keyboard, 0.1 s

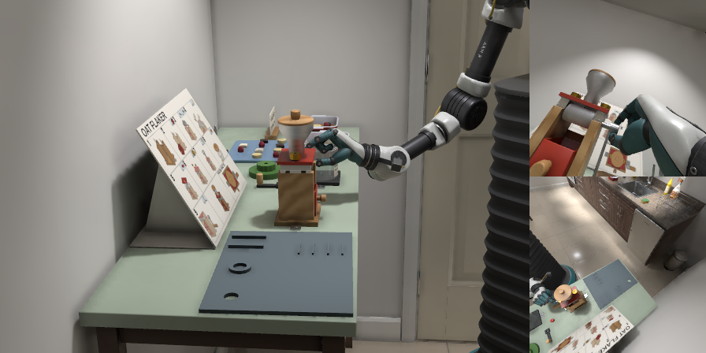R 91 484 1584, -91 30 -27, -34 -94 8, 6, tips 15 33 124, 15 63 125, 6 45 63, -10 43 56, -22 41 51. Base. Camera 609, -1 32 95, 100 4 0

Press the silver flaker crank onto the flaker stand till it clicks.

> j1 x6
